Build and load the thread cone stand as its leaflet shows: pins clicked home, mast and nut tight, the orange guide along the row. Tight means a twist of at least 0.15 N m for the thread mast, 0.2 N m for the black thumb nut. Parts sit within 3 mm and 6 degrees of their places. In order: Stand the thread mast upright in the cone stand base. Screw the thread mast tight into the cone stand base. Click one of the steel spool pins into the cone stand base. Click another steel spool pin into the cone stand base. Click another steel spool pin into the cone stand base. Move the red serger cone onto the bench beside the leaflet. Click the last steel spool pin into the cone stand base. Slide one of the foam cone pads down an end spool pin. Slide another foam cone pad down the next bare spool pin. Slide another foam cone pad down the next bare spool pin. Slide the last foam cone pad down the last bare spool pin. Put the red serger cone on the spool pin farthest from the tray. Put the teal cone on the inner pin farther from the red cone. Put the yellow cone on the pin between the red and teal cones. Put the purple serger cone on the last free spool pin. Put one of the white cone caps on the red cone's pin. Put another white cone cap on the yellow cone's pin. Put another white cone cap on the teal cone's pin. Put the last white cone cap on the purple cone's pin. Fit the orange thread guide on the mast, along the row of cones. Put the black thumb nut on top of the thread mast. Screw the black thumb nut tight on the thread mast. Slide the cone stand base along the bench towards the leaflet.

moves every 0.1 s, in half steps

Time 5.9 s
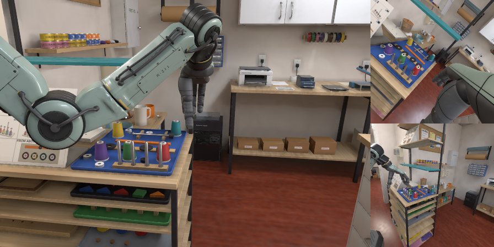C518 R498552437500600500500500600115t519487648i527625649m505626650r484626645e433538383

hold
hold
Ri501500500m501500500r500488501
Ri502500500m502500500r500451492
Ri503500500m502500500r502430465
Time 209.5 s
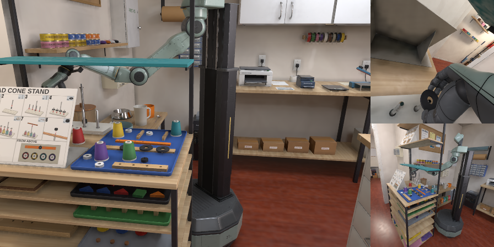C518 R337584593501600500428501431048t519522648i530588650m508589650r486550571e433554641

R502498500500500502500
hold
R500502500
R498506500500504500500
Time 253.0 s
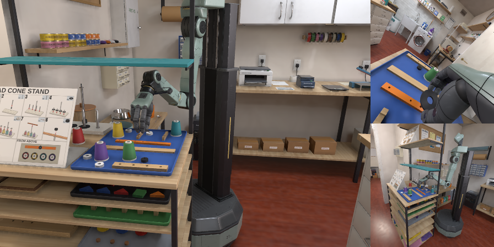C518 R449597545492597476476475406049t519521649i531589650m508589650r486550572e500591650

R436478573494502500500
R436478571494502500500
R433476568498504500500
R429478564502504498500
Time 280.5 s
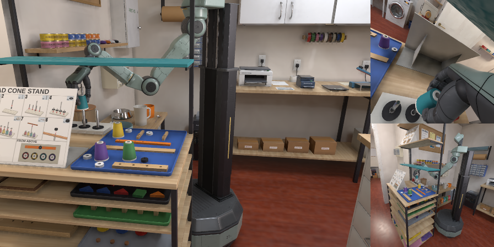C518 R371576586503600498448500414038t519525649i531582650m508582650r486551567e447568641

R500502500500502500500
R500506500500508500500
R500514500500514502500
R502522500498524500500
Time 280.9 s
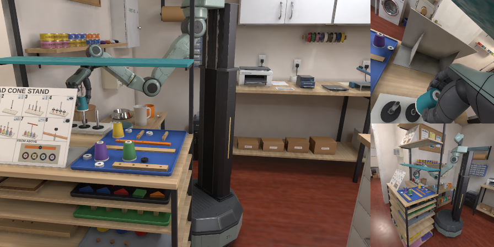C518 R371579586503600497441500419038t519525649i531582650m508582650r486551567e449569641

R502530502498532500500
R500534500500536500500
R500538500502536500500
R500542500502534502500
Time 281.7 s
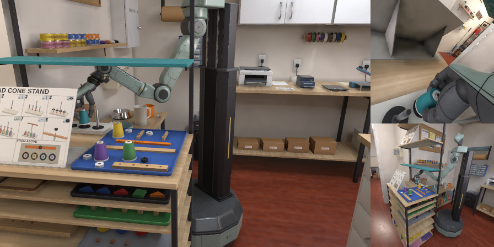C518 R371596586502600496413500452038t519525649i531582650m508582650r486551567e463578641

R500526500t501507499i500496499
R500514500500500500500t500502500i500499500m500499500
Rt500499500i500501500m500501500
hold
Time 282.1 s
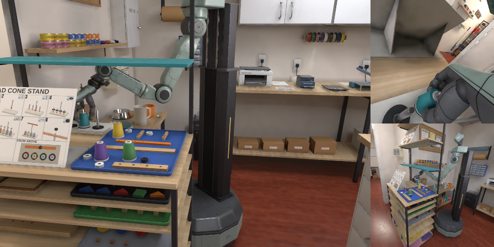C518 R371599587501600496412499452040t519524649i531582651m508583650r486551567e464579642

Rt500499500i500501500m500501500
Ri500501500m500502500
Rt500497500i500503500m500504500
Rt500494500i500508500m500508500r500499504
Rt501494500i500510500m500508500r500497507
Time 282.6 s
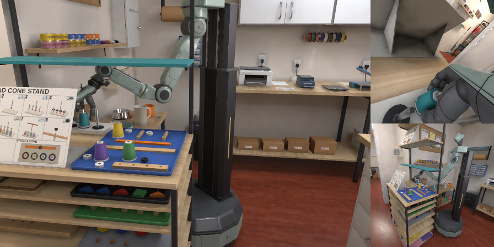C518 R371599586502600496412500452048t519520649i531587651m508588650r487551568e464579642

Rt501497500r500497508
Rt501500500i500503500r500499507
Rt500502500r500500505
hold
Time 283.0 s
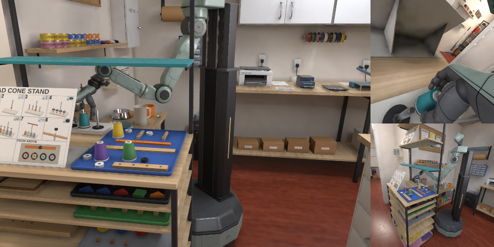C518 R371599586502600496412500452056t520519649i531594651m509593650r487548579e464579642

Rr500500502
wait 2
R500480500500498500500
R500460500500496500500
R500450500500486500500
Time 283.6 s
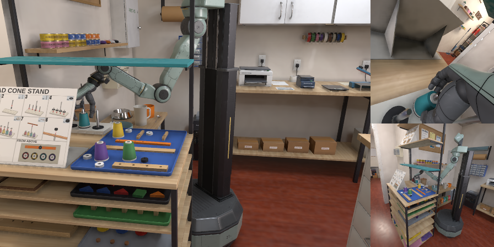C518 R371595586501600496413499451055t520519649i531594651m509593650r487548580e463578641

R500448500500474500500
R500452500500468500500
R502458502500466498500i500499500
R509464507500468498500
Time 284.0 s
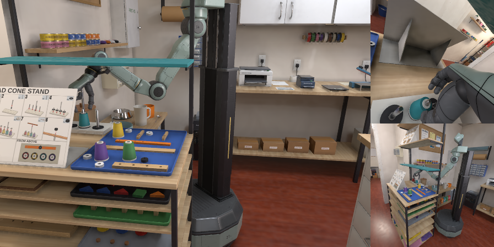C518 R371584587502600497427499432055t520519649i531594651m508593650r487548580e456574641

R521470514498474498500
R547478530496484496500
R572486544495494492500
R586494543495498490500
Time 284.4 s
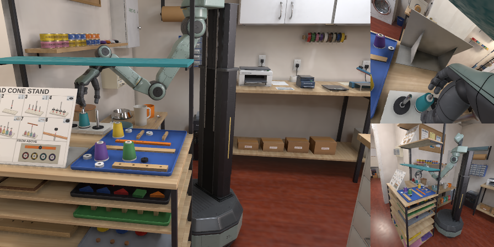C518 R379579591504600495436499423055t520519649i531593651m509593650r487548580e458576645

R591504531493500489500
R589516503493502489500
R584524473495502488500
R574528448495502488500
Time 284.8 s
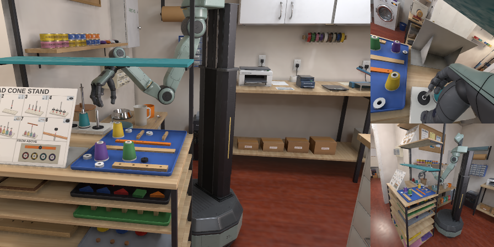C518 R401581594511599489436499423055t520519649i531593651m508593650r487548580e470583649

R561530433493502489500
R548532424493500491500
R540534421493500493500
R534532421493502493500
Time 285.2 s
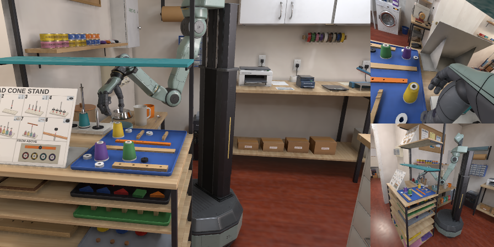C518 R413588577518597485435500424055t520519649i531593651m508593650r487548580e478585646

R528528425496502494500
R519522442496502496500
R511514463
R505506484
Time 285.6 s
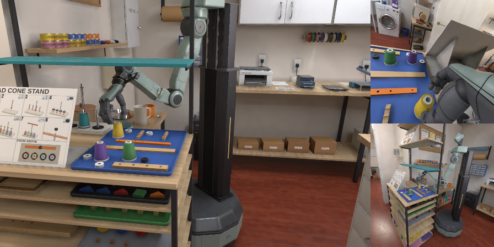C518 R418593564521596483434501425055t520519649i531593651m508593650r487548580e481586643

hold
R500500500498500500500
hold
R500502500
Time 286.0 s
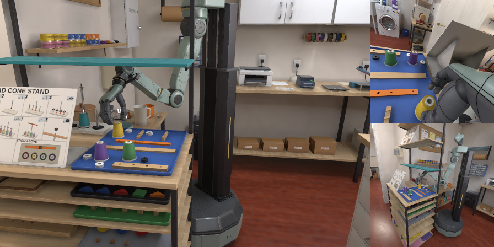C518 R418593563521596482434500425055t520519649i531593651m508593650r487548580e481586643

R500514500
R500526500
R500530500
R500526500
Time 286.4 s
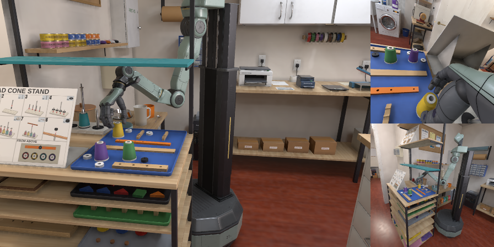C518 R418598563521596482434500425055t520519649i531593651m508593650r487548580e483587644

R502514500
hold
R500500500
Rt500502500i500496500m500498500
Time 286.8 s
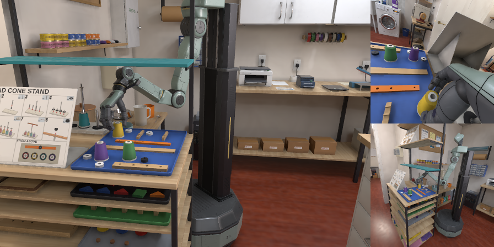C518 R418600563521596482434500425055t520519649i531593651m509593650r487548580e484587645

Rt500505500i500493500m500495500
Ri500493500m500495500
Rt500505500i500493500m500494500
Rt500504500i500493500m500494500
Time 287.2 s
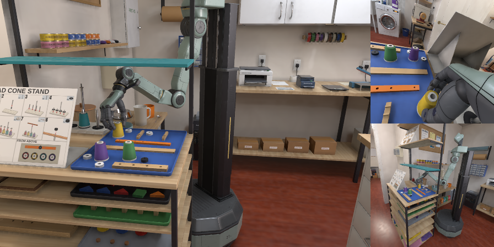C518 R418600563521596482434500425041t520525649i531584651m508586650r487548580e484587645

Rt500504500i500492500m500494500
Rt500504500i500492499m500494500
Rt499500500i500498499m500494500
Rt500503499i499496499m500499499
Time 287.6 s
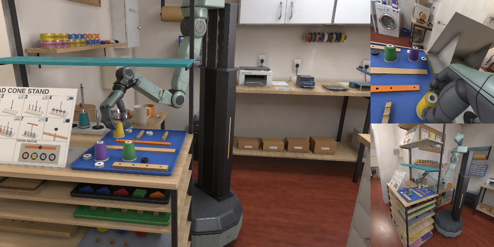C518 R418600563521596482434500425036t519525649i531579650m509580651r487548580e484587645

Rt500508499i499495499m500499499r500500499
Rt501510498m500499499r500500496
Rt501508499
Rr500500496
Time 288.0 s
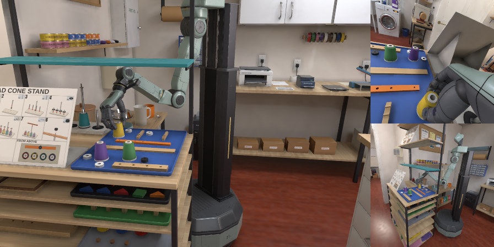C518 R418600563521596482434500425034t520527649i531578651m509581650r487548576e484587645

Rm499497499r500500497
Rr500500497
R500498500i499495499r500501497
R496484500r500501497
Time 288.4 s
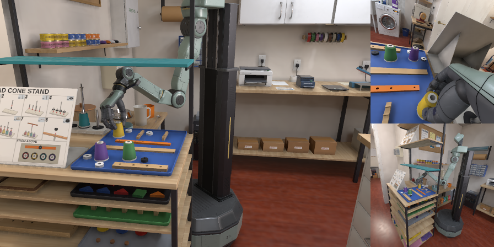C518 R418600563521596482434500425034t520526649i531578651m508581650r487549572e484587645

R486468503496500502500
R461460509493498509500r500501498
R439458515489498513500
R425456518485496511500t500508498r500501499
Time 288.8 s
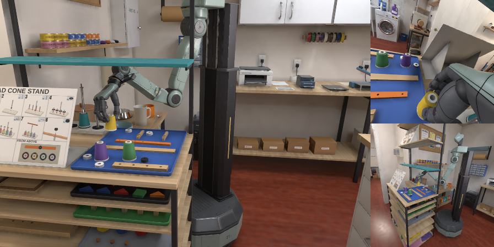C518 R408591565515596475436490424034t520526649i531578651m508581650r487550570e479585644

R421452520485496509500t500509498i499494498r500501499
R422450526486496503500
R422450528488496499500r500501499
R420450531492498497500r500501499
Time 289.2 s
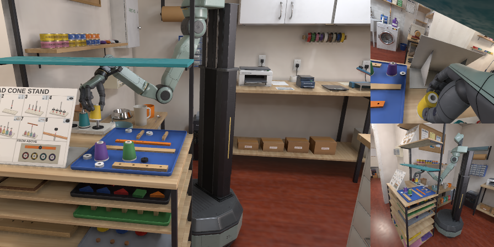C518 R390579571514593466438482423034t519526648i531578650m508581650r486552568e466580644

R418454531496500496500
R416464529500504498500
R414474531504506498500
R415480537510506497500
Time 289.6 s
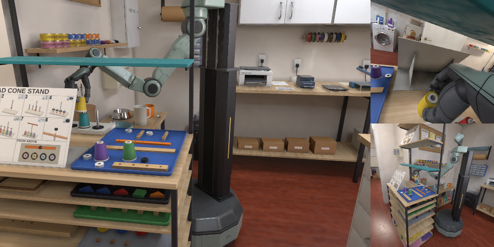C518 R373573577516593466437483424034t519526648i531578650m508581650r486552568e450571644

R415484543514506497500
R423488546518504495500
R436492547520502494500
R455502536516502497500
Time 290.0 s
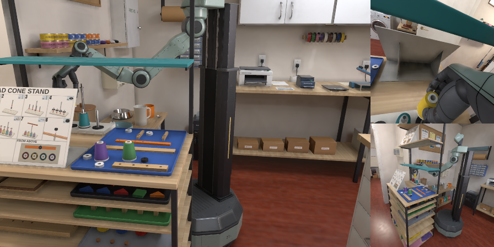C518 R355570588520596479434497425034t519526648i531578650m508581650r486552568e435558645

R477512518510502497500
R493510507
hold
R500500500500500502500
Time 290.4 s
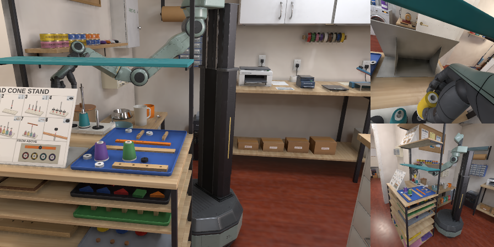C518 R353572590521596481434500425034t519526648i531578650m508581650r486552568e433555645

hold
R500502500
R502514500500500502500
R502526500498500504500
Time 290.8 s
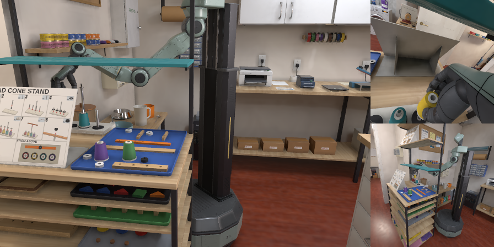C518 R353574590520596481434499425034t519526648i531578650m508581650r486552568e434556645

R500544498
R500560498
R500566498500494500500
R500562498500488500500
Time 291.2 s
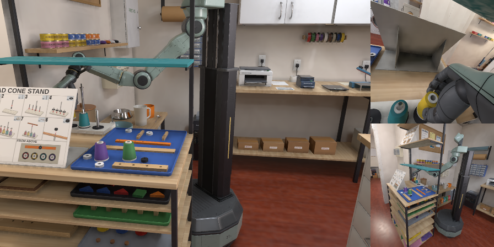C518 R353587590520596482436498423034t519526648i531578650m508581650r486552568e437560646

R500548498500484500500
R500534500500482502500
R500520500500484502500
R500514500500488500500t501507499i499496499
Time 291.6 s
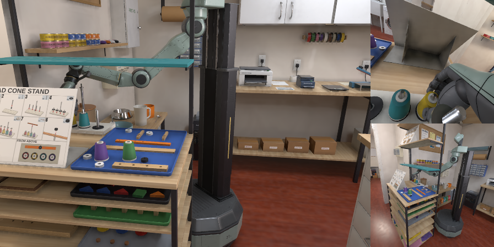C518 R353595589522596484447498415034t519526648i531578650m508581650r486552568e435558646

R500506500t500502500i500499500m500499500
Rt500499500i500501500m500501500
hold
Rt500499500i500501500m500501500
Ri500501500m500501500
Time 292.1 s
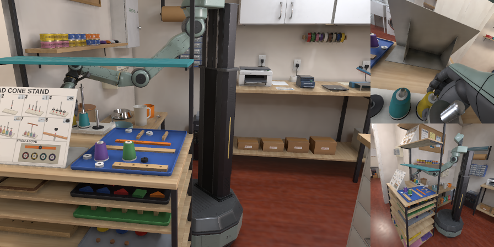C518 R353595590522596484448498415037t519525649i531580650m508582650r486552568e435557646

Rt500497500i500503500m500503500
Rt500494500i500508500m500508500r500498503
Rt501494500i500511500m500508500r500499506
Rt501497500r500499506
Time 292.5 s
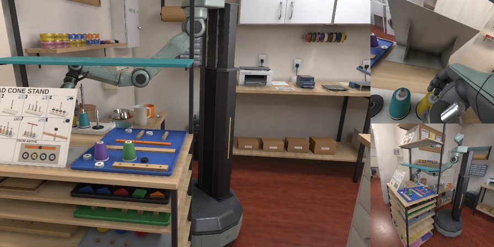C518 R353595590522596484448498415050t519519649i531587650m508589650r487550571e435557646

Rt501500500r500499506
Rt500502500r500498505
Rr500498504
Rr500499503
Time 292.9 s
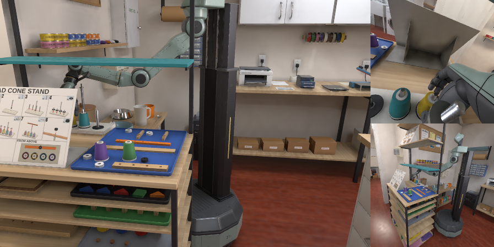C518 R353595590522596484448498415052t520520649i531591650m508591650r487549578e435557646

hold
hold
R500492500500506500500
R500480500500514500500
